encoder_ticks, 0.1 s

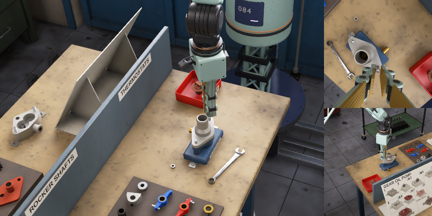R joints -8 44 99 1 37 -120, 820 114 122, -1 1 -100, -79 -61 0, 12. Torso joints 165. Camera 1946 618 1296, -63 -38 -68, -44 89 -9
1956,2547,3177,2057,2473,681,12,165

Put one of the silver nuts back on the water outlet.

1956,2555,3184,2050,2452,685,7,164
